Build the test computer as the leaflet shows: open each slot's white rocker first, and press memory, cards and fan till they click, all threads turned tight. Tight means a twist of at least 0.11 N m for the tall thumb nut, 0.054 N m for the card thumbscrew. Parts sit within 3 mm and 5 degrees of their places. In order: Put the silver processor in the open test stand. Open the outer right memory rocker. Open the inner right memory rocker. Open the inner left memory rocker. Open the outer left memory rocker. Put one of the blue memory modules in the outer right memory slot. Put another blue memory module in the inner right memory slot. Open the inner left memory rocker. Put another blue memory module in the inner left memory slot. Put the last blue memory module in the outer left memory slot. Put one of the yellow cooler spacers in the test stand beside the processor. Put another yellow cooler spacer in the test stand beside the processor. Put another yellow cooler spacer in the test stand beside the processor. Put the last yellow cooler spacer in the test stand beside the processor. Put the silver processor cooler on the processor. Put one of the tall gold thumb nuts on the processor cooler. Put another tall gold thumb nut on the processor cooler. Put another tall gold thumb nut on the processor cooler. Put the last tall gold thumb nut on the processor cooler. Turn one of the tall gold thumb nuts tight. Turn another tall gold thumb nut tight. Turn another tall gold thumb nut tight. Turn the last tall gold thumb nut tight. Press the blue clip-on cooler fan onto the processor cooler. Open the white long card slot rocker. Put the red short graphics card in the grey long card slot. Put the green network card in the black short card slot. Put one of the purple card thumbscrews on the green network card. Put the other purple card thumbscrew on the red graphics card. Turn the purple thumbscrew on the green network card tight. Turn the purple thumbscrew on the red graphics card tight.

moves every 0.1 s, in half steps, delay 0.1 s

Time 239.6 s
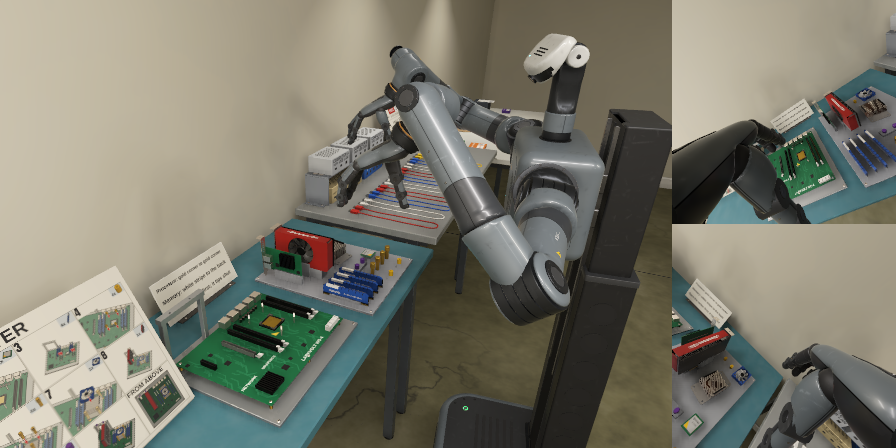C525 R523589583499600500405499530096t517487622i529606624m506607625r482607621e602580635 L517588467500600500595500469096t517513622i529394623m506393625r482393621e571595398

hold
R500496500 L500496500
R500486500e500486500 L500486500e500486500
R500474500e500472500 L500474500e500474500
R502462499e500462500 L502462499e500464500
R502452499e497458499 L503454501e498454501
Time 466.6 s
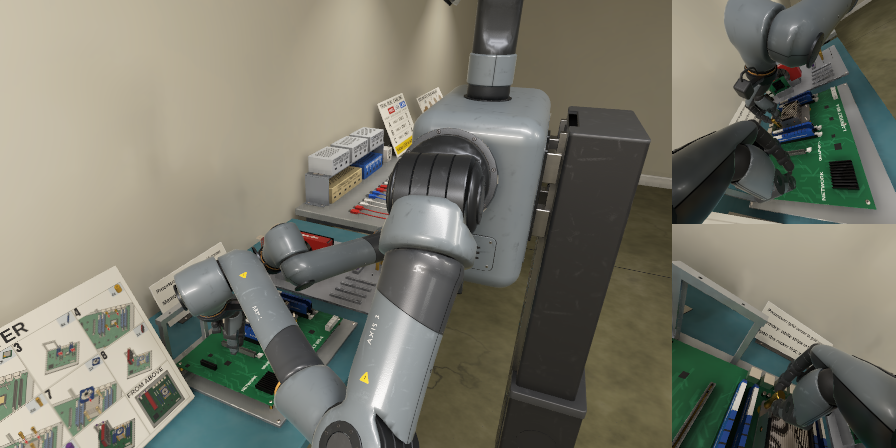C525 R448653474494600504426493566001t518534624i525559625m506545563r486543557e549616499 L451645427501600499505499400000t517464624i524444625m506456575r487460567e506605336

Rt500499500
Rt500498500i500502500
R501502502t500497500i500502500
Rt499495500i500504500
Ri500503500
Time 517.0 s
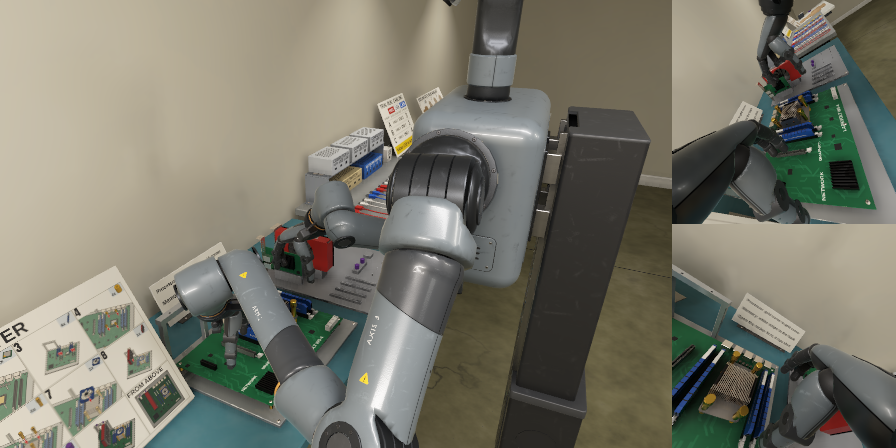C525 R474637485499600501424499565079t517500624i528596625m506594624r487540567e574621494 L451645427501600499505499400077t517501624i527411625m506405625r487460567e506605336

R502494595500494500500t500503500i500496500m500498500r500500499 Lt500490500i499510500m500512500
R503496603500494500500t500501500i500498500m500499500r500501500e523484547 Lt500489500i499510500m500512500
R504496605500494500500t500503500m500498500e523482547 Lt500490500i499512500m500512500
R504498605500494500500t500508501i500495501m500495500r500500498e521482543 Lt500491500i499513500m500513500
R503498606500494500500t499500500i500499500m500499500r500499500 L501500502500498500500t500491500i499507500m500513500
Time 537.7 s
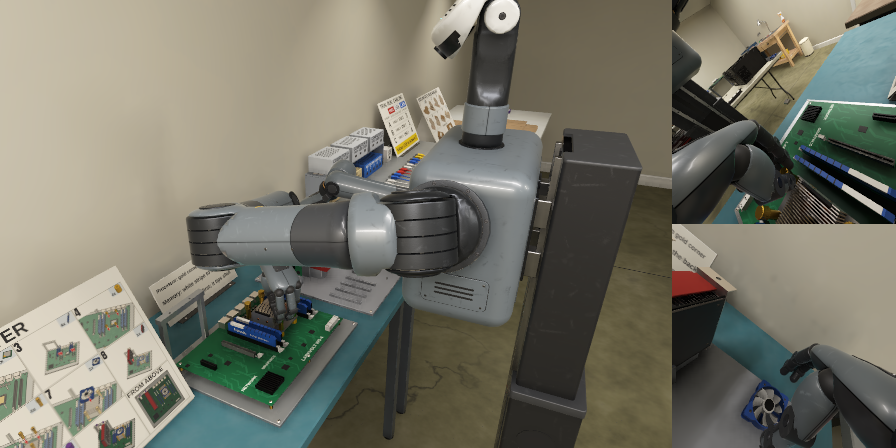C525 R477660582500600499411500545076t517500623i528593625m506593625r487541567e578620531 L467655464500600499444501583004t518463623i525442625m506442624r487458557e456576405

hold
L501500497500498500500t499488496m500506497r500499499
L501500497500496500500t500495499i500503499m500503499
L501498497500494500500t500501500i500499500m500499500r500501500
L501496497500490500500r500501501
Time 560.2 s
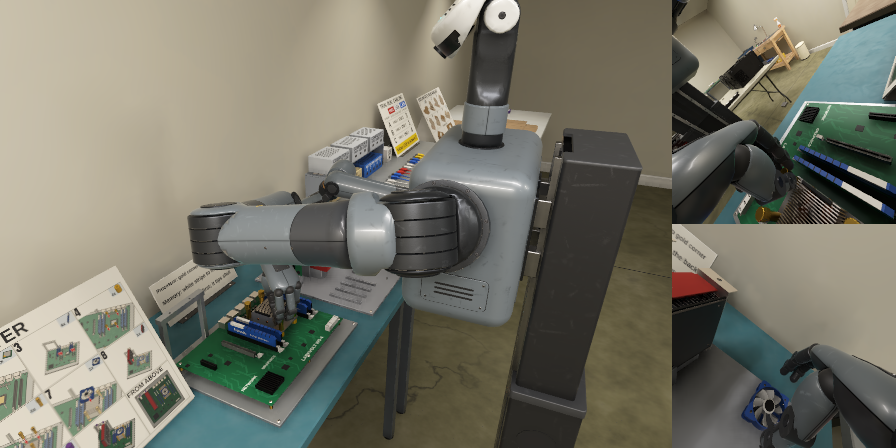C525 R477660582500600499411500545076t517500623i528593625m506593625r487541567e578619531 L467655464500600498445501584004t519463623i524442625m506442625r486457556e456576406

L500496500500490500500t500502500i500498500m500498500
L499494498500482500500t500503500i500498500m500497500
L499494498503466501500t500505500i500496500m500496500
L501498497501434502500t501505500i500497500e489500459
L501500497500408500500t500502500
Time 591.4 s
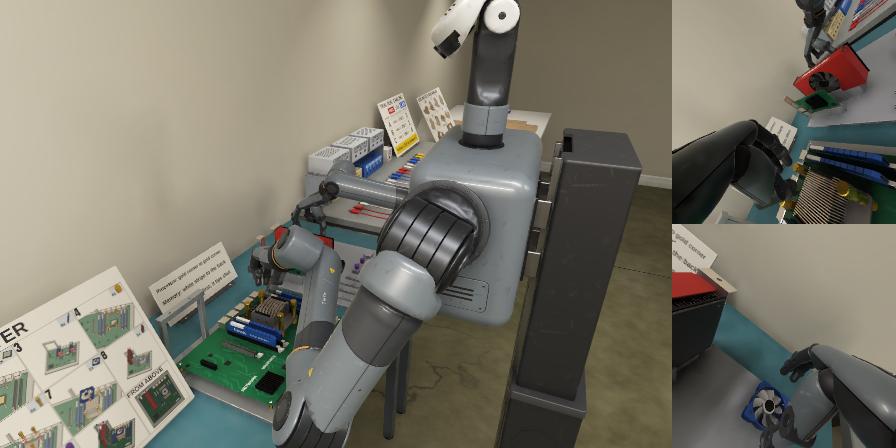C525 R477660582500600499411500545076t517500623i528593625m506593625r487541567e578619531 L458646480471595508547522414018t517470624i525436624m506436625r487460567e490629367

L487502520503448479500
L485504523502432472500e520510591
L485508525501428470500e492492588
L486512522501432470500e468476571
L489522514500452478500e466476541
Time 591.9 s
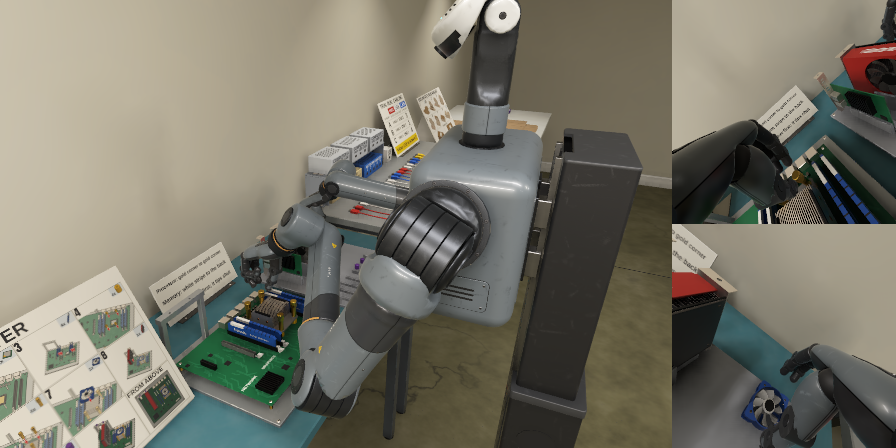C525 R477660582500600499411500545076t517500623i528593625m506593625r487541567e578619531 L455648486492600499589507455018t517470624i525436624m506436625r487460567e494632388

L494530505499478489500e474482510
L497524499501492497500e482490495
hold
hold
hold
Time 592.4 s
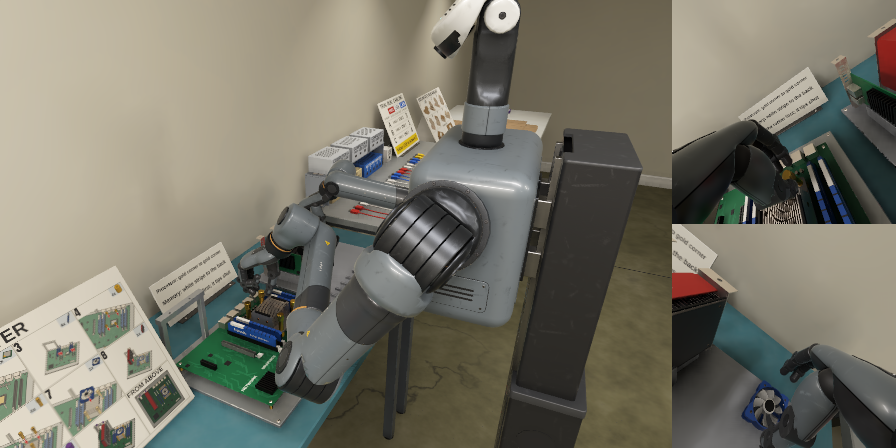C525 R477660582500600499411500545076t517500623i528593625m506593625r487541567e578619531 L454653487500600499596500471018t517470624i525436624m506436625r487460567e488628392

hold
hold
L501502497t500499500m500501500
L501504497t500495500i500504500m500505500e490494494
L502504499500502500500m500505500e488494493
L500504500500504500500t500495500i500504500m500505500
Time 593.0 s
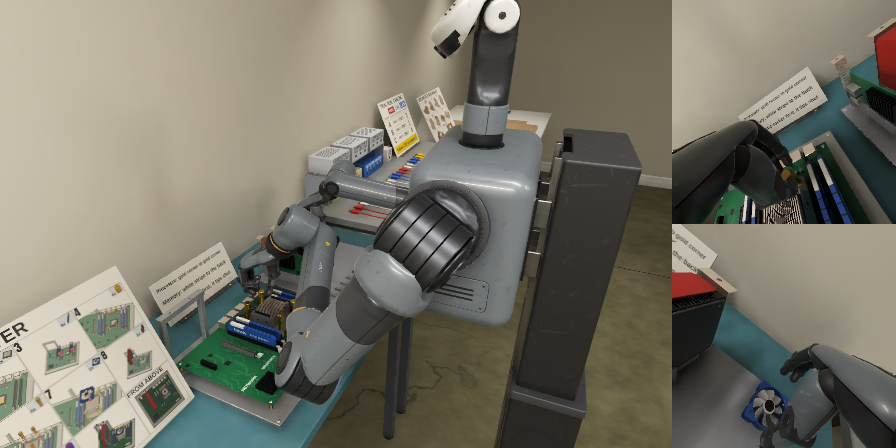C525 R477660582500600499411500545076t517500623i528593625m506593625r487541567e578619531 L454654486500600499596500471016t517469624i525437624m506437625r487460567e487627392

L500504500499508498500t499500500i500504500m500505500
L499502498499510498500i500504500m500505500
L499500498500516500500i500505500m500500499
L502500499500530500500t500494499i500501500m500502499
L501500497500560500500t501487497i500503499m500504498r500500498
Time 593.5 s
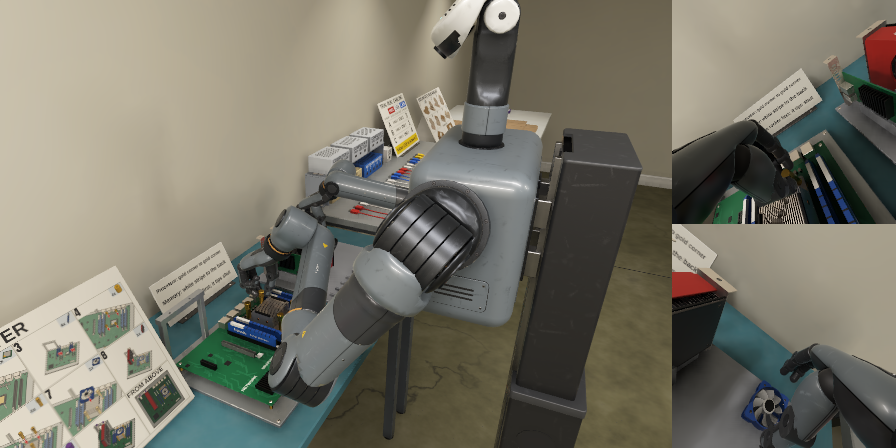C525 R477660582500600499411500545076t517500623i528593625m506593625r487541567e578619531 L454654487500600499593499462009t516468624i524442625m506443625r487460567e485627389

L501500497500588500500t502483494i500506497m500507497r500500497
L501500497500600500500t502483494i499507497m500508497e447458437
L499500498501604497500i499509496m500509496r500500497
L499500498501604497500i499509497r500500497
L498500496501604497500
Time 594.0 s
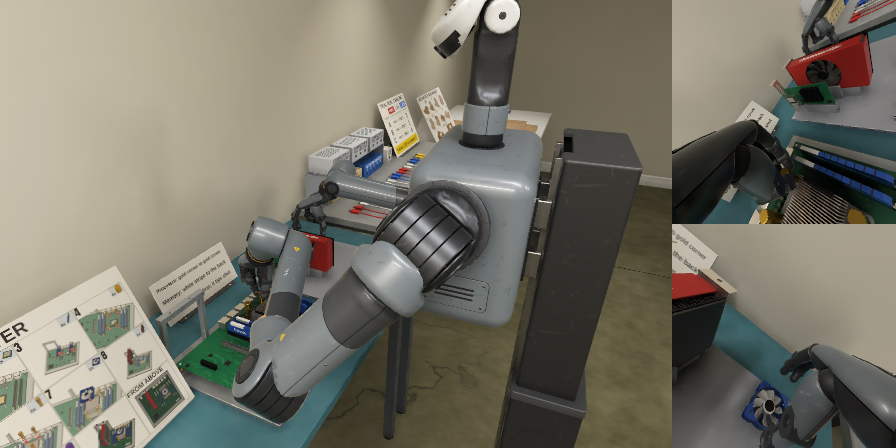C525 R477660582500600499411500545076t517500623i528593625m506593625r487541567e578619531 L454655486499600498539498408005t517464623i525442624m506443625r487460563e474618376

L498500496499604498500r500500497
L498500496499604498500e459448540
L498500496501604497500
L499500498501604497500r500499498
L499500498499606498500
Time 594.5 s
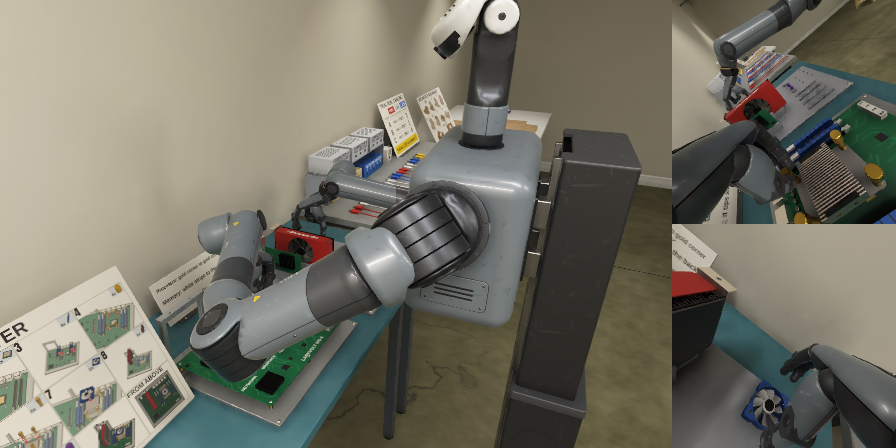C525 R477660582500600499411500545076t517500623i528593625m506593625r487541567e578620531 L454655485499600499445498416005t517464623i525442625m506443625r487460559e462603382

L499498498497606499500
L499498498498604501500t501485495r500499499e507452610
L499498498500602500500
L499498498500590500500
L499498498498574501500e526456576
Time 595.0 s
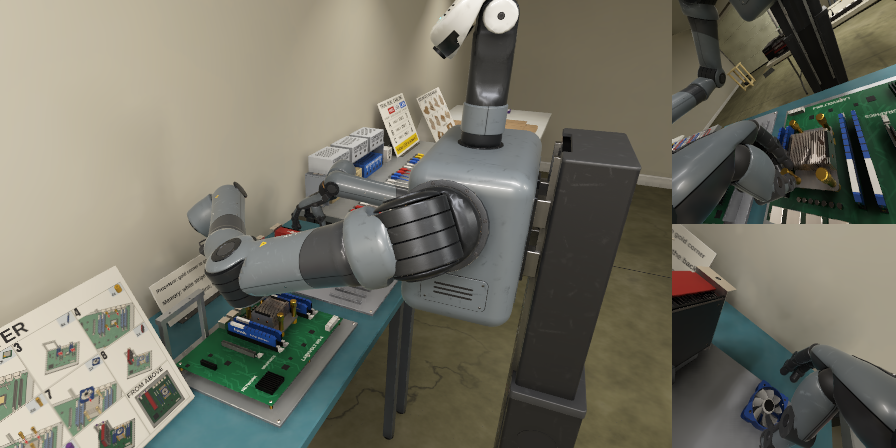C525 R477660582500600499411501545076t517500623i528593625m506593625r487541567e578619531 L453655486500600499400500500005t517464623i524442625m506443625r487458557e463592410

L499498498498542501500
L498498496498514501500
hold
hold
L498498496501496502500t501488496i500506498m500506497r500499499
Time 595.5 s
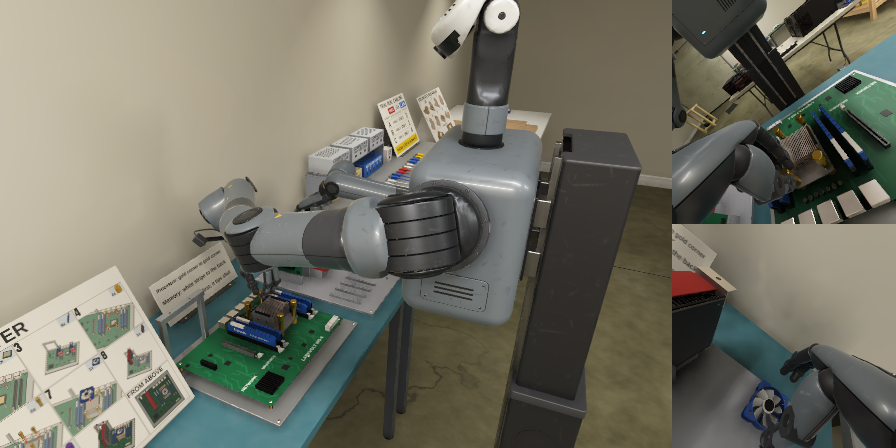C525 R477660582500600499411501545076t517500623i528593625m506593625r487541567e578619531 L453654486500600499406500535005t517465624i524443625m506444625r487458557e467586421

Lt500496499i500502499m500502499r500500499
L498496496500494500500t500501500i500499500m500499500r500501500
L498494496500488500500t500501500i500499500m500499500r500501501
L499494498501480502500t500501500i500498500m500498500
L499496498501470502500t500502500i500497500m500498500
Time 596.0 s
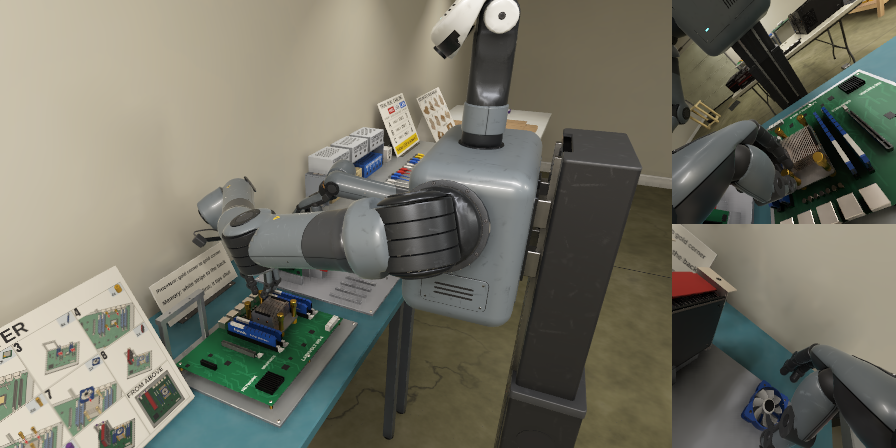C525 R477660582500600499411501545076t517500623i528593625m506593625r487541567e578619531 L453654485500600499405500530009t516467624i525441625m506441625r487458557e466586419

L501498497500438500500t500505500i500495500m500495499r500500501e470512434
L502500499500406500500t500504500m500495499r500501505
L501500497502390499500m500497499r500502506
L501498497503388501500m500499500r500501506
L502498499503388501500r500500505
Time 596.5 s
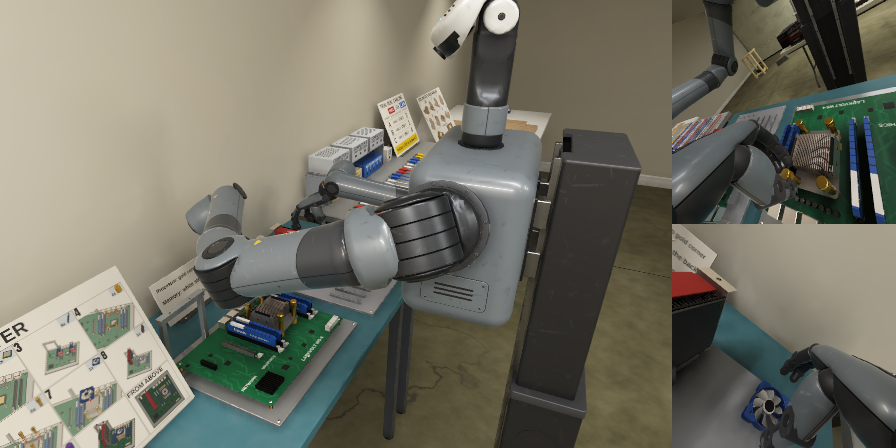C525 R477660582500600499411501545076t517500623i528593625m506593625r487541567e578620531 L453654485499600498406498465018t516471624i525436625m506435624r487460562e458591399

L503500501503388501500e497512399
L505502502502394499500e514530415
L505500502504398500500t500499500e528550435
L504498503504398500500
L504496503504398500500
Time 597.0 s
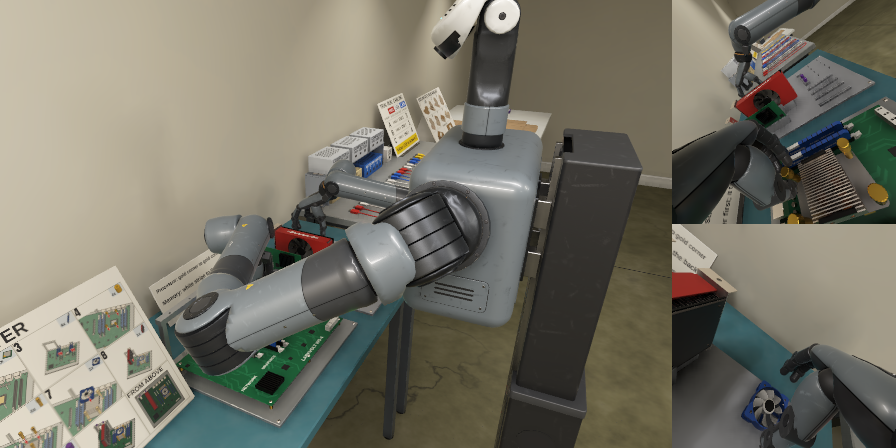C525 R477660582500600499411501545076t517500623i528593625m506593625r487541567e578620531 L453654485499600496480496402019t516471624i525436625m506435625r487460566e460599375

L504498505504396503500
L503498505502392504500
L503498505501390502500
L500498504501388502500
L499498503502388504500
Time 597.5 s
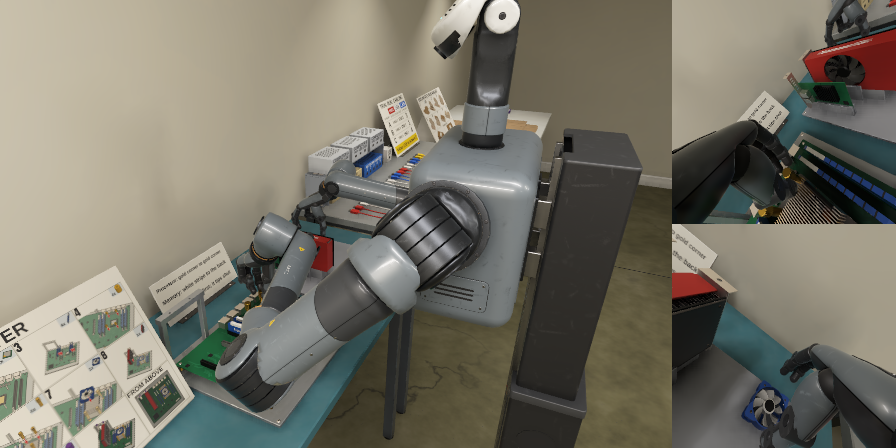C525 R477660582500600499411500545076t517500623i528593625m506593625r487541567e578619531 L454654486501600498571498430018t516470624i525436625m506435625r487460566e472616379

L501498502499388503500e541520598
L502498504499398503500
L500496504499412503500e535500585
L501498502499440503500
L502498499499474503500
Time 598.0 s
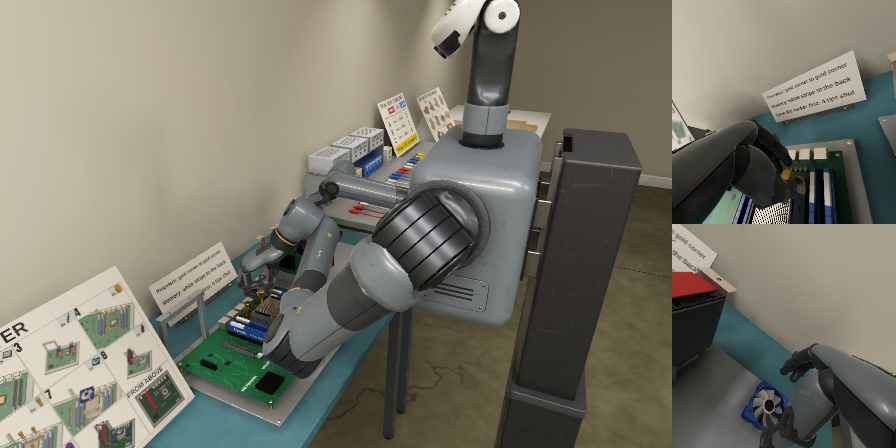C525 R477660582500600499411500545076t517500623i528593625m506593625r487541567e578619531 L454653486501600499598500519018t516470624i525436625m506436625r487460566e483622402

hold
hold
L500500500500500500500t500498500i500501500
L501502502t500494500i500505500m500505500
L501502502
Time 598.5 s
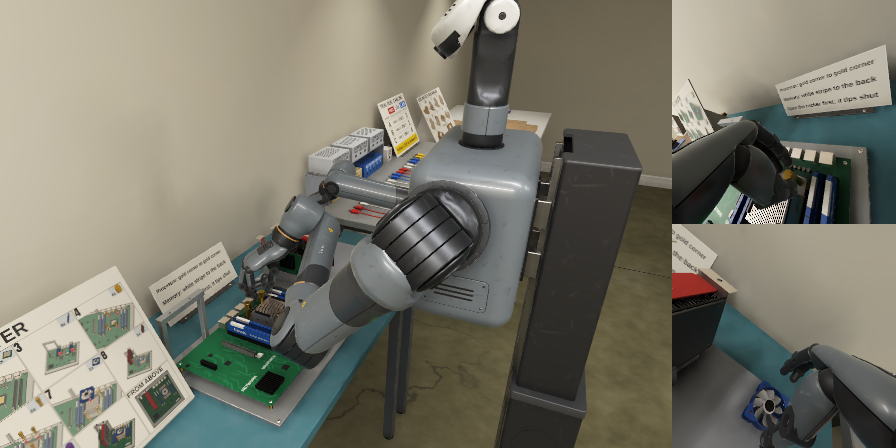C525 R477660582500600499411500545076t517500623i528593625m506593625r487541567e578620531 L454653486499600499595501530017t516470624i525436625m506436625r487460566e485622405

L500504500500502500500t500494500i499505500m500505500
L499504498500504500500t501500500i499506500m500505500
L499504498500506500500i500502500m500505500
L500502500500510500500i500500499m500505500
L500502500499518498500t500492498i500504499m500501499
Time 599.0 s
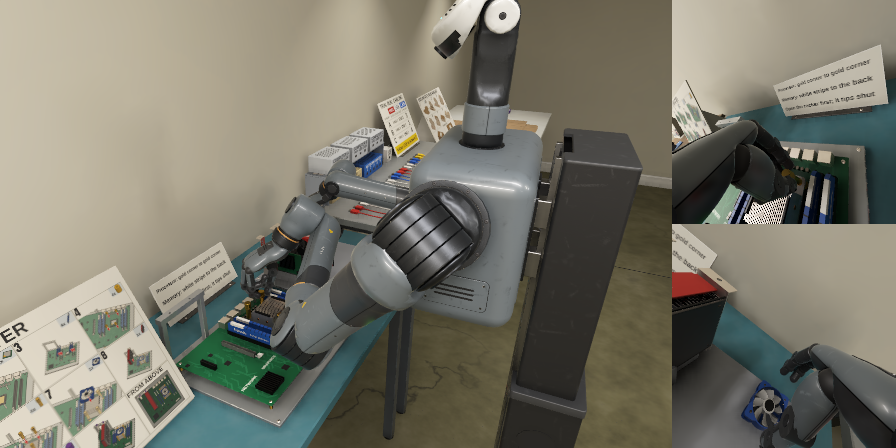C525 R477660582500600499411500545076t517500623i528593625m506593625r487541567e578619531 L454654486499600499596501528009t517467624i524442625m506443625r487460566e485622405

L502500499500530500500t501486496i499507498m500502498r500500498
L502500499500560500500t501484495m500503497r500500497
L499500498500590500500t501486496i499508498e453486414
L499500498502604499500t501486496i499508497m500505498r500500497
L499500498501608497500t501484495i499509497m500506498r500500497
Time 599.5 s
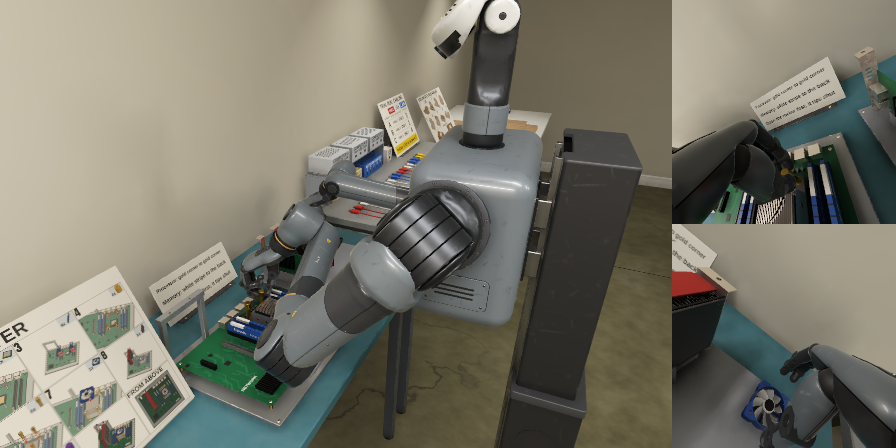C525 R477660582500600499411500545076t517500623i528593625m506593625r487541567e578619531 L454654486499600498598500482006t517465624i524442625m506443624r487459564e478621392

L499500498499608498500t501483494i499509496m500506497e453454418
L499502498500606500500r500500497
L498502496502606499500
L498500496501606497500r500499497
L496500497499602498500
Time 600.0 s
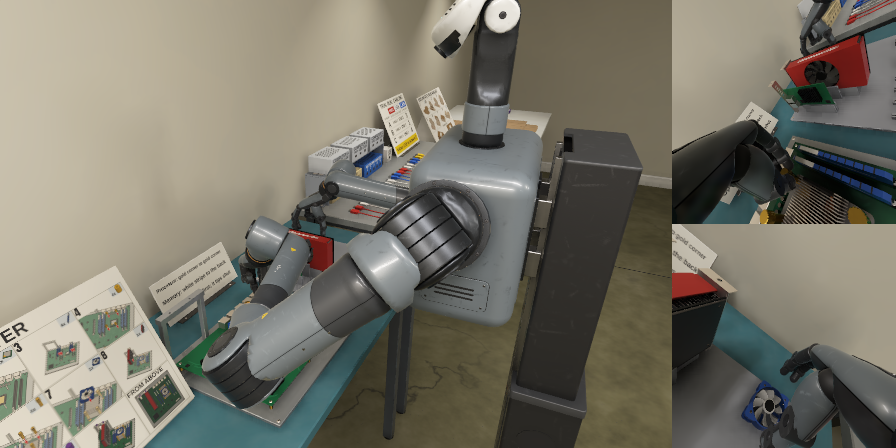C525 R477660582500600499411500545076t517500623i528593625m506593625r487541567e578619531 L454655486499600498537499407005t516464624i524442625m506442624r487459560e466608373

L496502497499596498500
L496502497499594498500i499510497m500508497r500499498
L496500497499596498500
L497500499499600498500
L497500499499604498500
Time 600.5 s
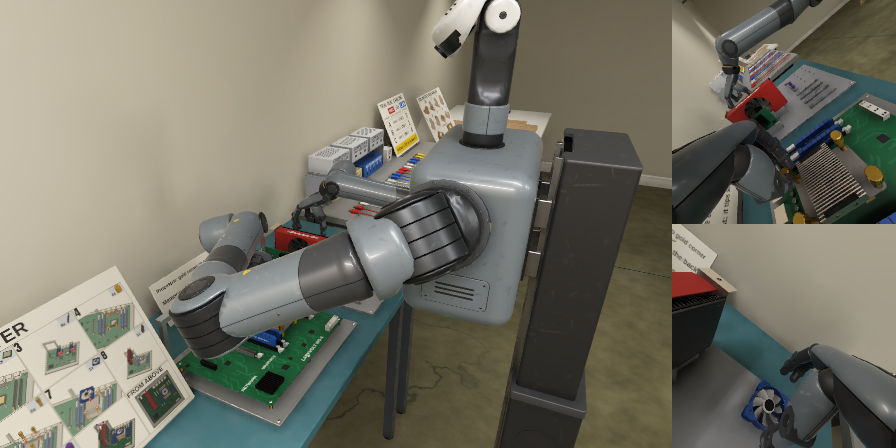C525 R477660582500600499411500545076t517500623i528593625m506593625r487541567e578619531 L454655485498600498448498415005t516463623i525442625m506442624r487458557e457592381

L497500499499608498500
L499500498497608499500
L499500498497600499500
L499500498498588501500
L499498498498560501500
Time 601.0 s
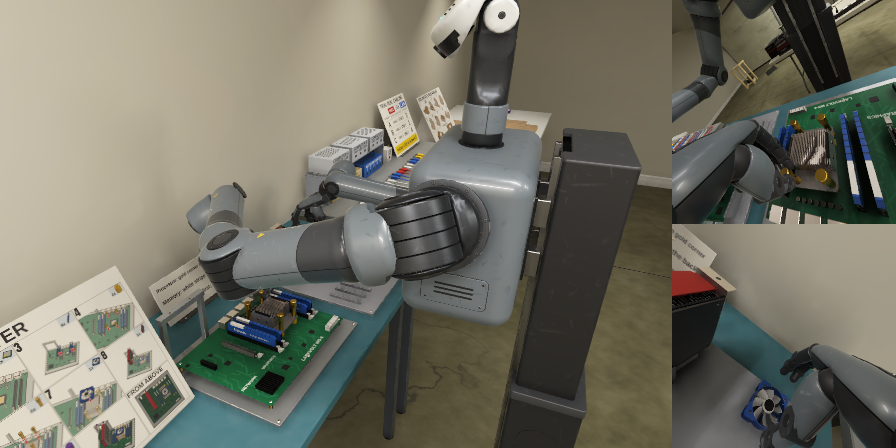C525 R477660582500600499411501545076t517500623i528593625m506593625r487541567e578619531 L453655485500600499400500497005t516464623i524442625m506442624r486458556e461588409

L501498497500528500500
hold
hold
hold
L501498497499496503500t501492497i500505498m500504498
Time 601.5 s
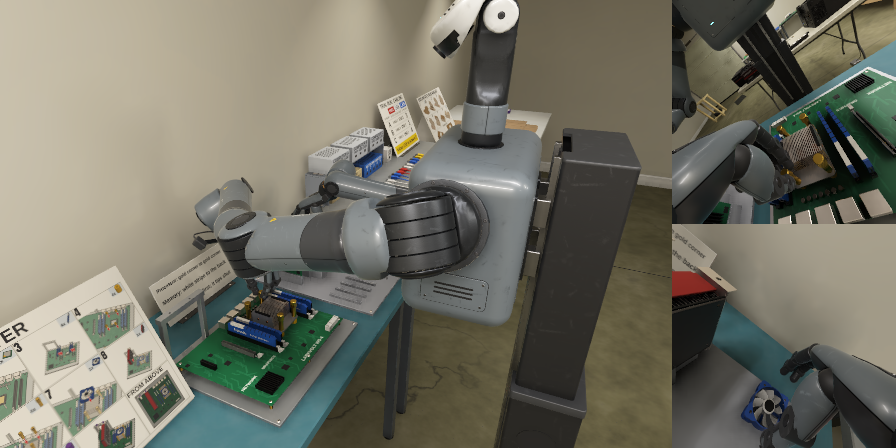C525 R477660582500600499411501545076t517500623i528593625m506593625r487541567e578619531 L453654485500600499403500525005t516464624i524443625m506443624r486458556e465587418

L501498497498494501500t501500500i500501500m500501500
L499498498500492500500t500501500i500499500m500499500
L499496498500490500500t500501500i500498500m500498500
L499494498501482502500t500501500i500497500m500497500
L499494498501468502500t500502500i500497500m500497500e480502463
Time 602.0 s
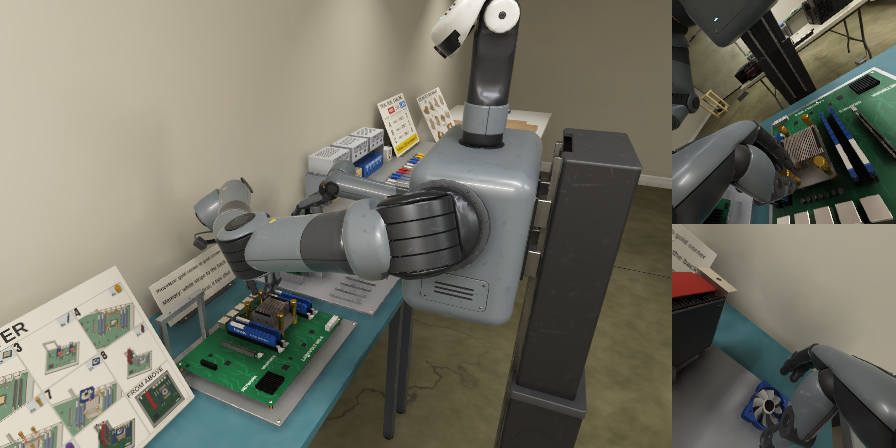C525 R477660582500600499411500545076t517500623i528593625m506593625r487541567e578619531 L453654485500600498402500520009t516467624i525442625m506441625r486458556e464587417

L499498498502438499500t501504500i501494500m500495500r500501504
L502500499502408499500i500496500m500495500r500502506
L502500499502394499500t501502500m500498500r500502507e473520384
L504498498502392499500r500501506
L504500498503394501500r500500504
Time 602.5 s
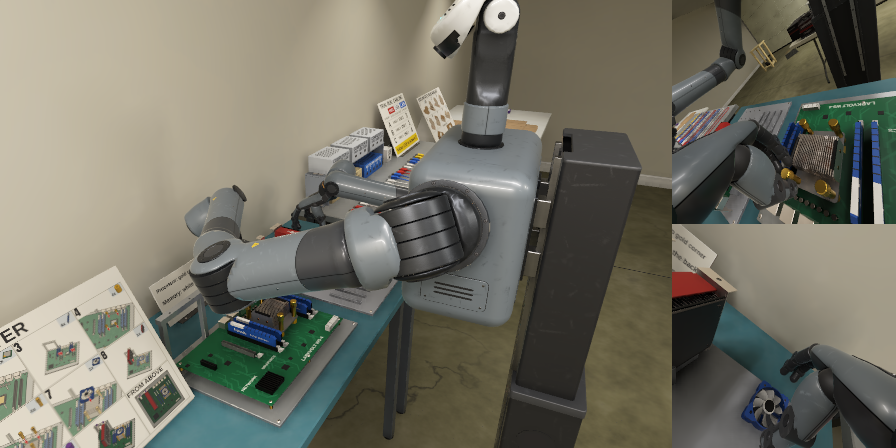C525 R477660582500600499411501545076t517500623i528593625m506593625r487541567e578619531 L453654485499600498410498457019t517471624i525436625m506435625r487460562e457590396

L504500500503396501500r500500503
L504500503502398499500e515534426
L504498503504400498500
L504498503504400500500e534560461
L504498505504400503500
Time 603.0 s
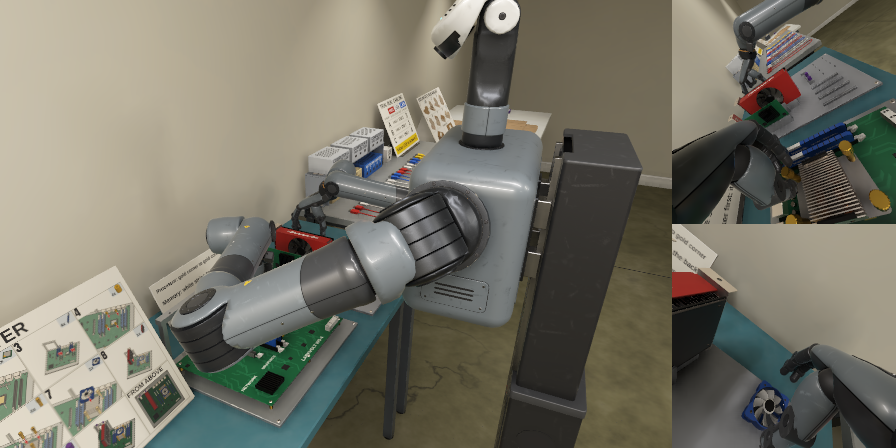C525 R477660582500600499411501545076t517500623i528593625m506593625r487541567e578620531 L453654485500600497485497401019t517471624i525436625m506436625r487460566e459597374

L504498505502396504500
L503496505503392501500
L500498504503392501500
L500498504501392502500
L500498504499390503500e543538588
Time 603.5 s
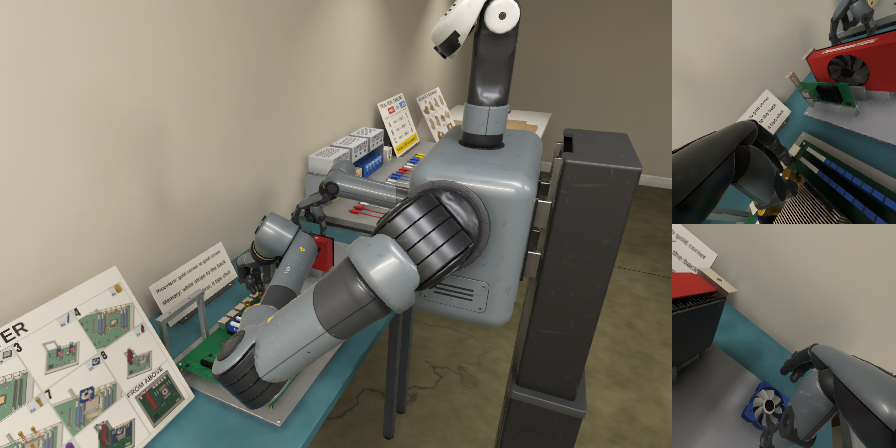C525 R477660582500600499411500545076t517500623i528593625m506593625r487541567e578619531 L454654486501600498573498432019t517471624i525436625m506436625r487460566e471615379

L502498504499390503500
L501498502499400503500e536508592
L501498502499414503500
L501498502499442503500
L502500499499474503500
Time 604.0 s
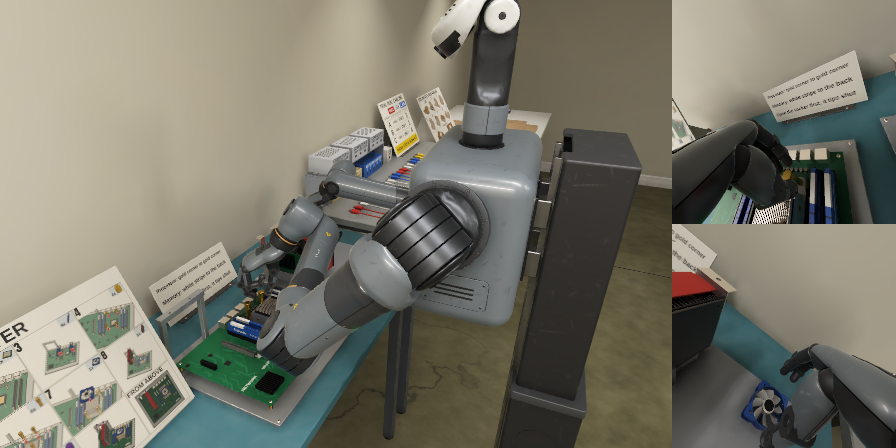C525 R477660582500600499411500545076t517500623i528593625m506593625r487541567e578619531 L454653486500600499598500520019t517471624i525436625m506436625r487460566e482621402

L499498498
L500498500500500500500
Lt500498500i500502500m500501500
Lt500494500i499507500m500506500
L500502500
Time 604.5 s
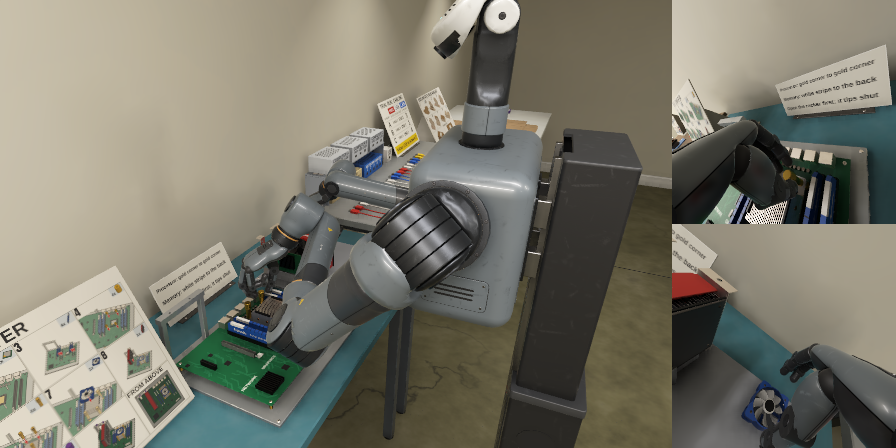C525 R477660582500600499411500545076t517500623i528593625m506593625r487541567e578619531 L454653486500600499595501531018t517470624i525436625m506436625r487460566e484621405

L500504500500502500500t500494500i499507500m500506500
L500506500500504500500t500499499i499508499m500506499
L499504498500506500500i500502499m500503499
L501502497500508500500t501491498i500505498
L502502499500512500500t501484496i499507497m500504498r500500497
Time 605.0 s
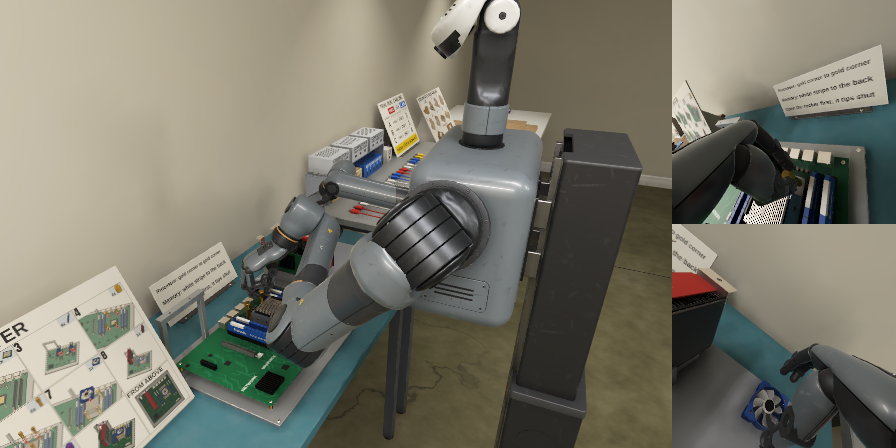C525 R477660582500600499411500545076t517500623i528593625m506593625r487541567e578619531 L454654487499600499596501528008t517468624i524444626m506443625r487460566e483621405

L502502499500520500500t502480494i499509497m500506497
L501502497499548498500t502482494i499510497r500500497e471494454
L499502498499582498500i499510496r500500497
L498502496500600500500t501484494r500500497
L500502496502606499500m500507497r500500497e454468405
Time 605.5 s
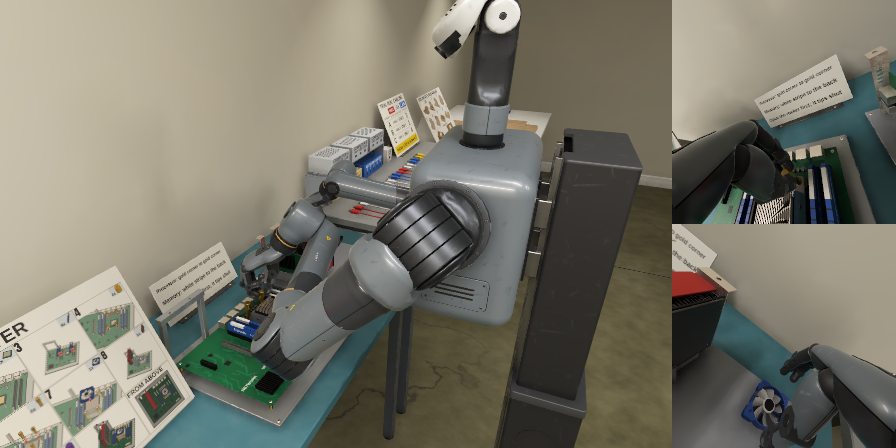C525 R477660582500600499411500545076t517500623i528593625m506593625r487541567e578620531 L454654487500600498599500490005t517465624i524444625m506443624r487460563e477620394

L500502496499608498500
L498502496499608498500r500499497
L498502496501608497500e455436444
L498502496501608497500
L498502496499604498500r500499498
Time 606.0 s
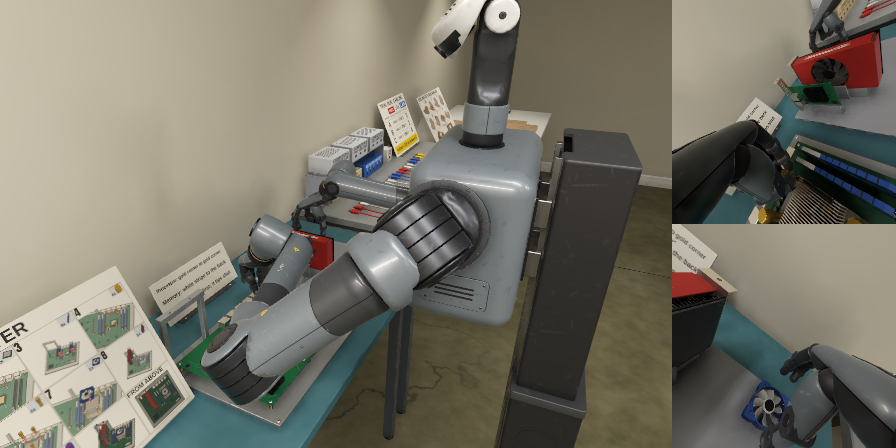C525 R477660582500600499411500545076t517500623i528593625m506593625r487541567e578619531 L454655486499600498544498410005t517465623i524443625m506443624r487459558e465607374

L496502495499598498500
L496502495499594498500
L496502495500594500500
L496502497501594497500
L496502497499600498500
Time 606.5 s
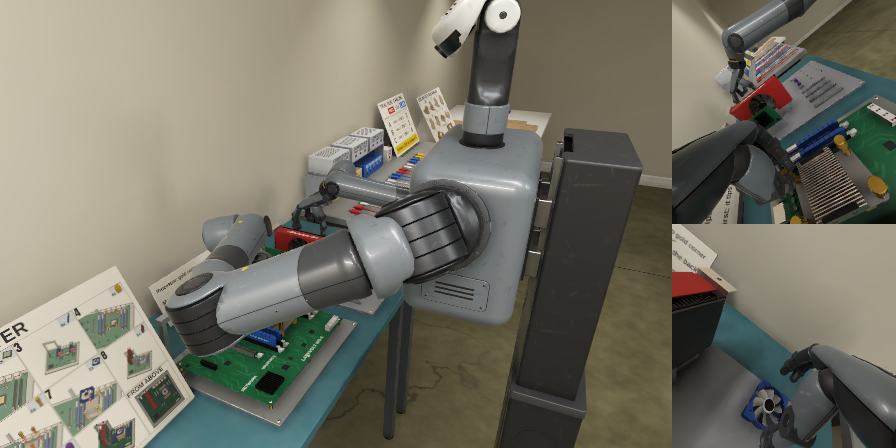C525 R477660582500600499411500545076t517500623i528593625m506593625r487541567e578619531 L454655485498600498455497411005t517464623i524443625m506442625r487458556e456591379

L496502497499606498500
L497502499499608498500
L497500499497606499500
L497500499498594501500
L498500501498578501500
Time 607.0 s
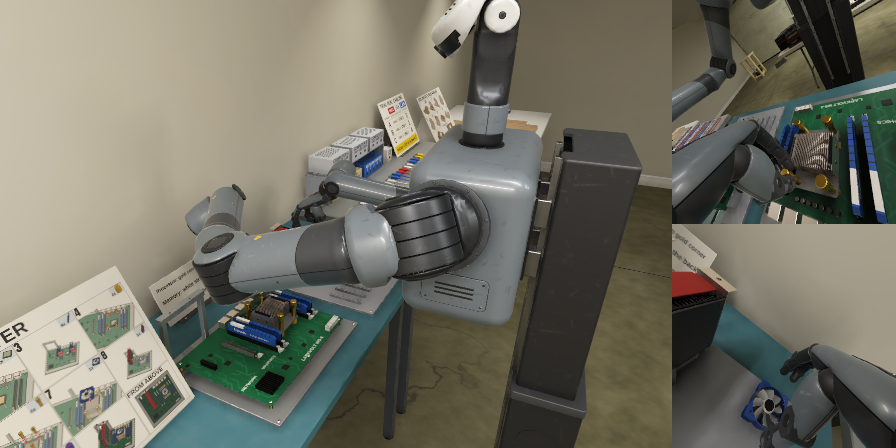C525 R477660582500600499411500545076t517500623i528593625m506593625r487541567e578619531 L453654485499600500401499487005t517464623i524443625m506442625r487458556e460588406

L499500498498544501500
L499500498498514501500
Lt501487496i499509497m500507497r500499500
Lt501485495m500508496
Lt501488496i499507497m500506497
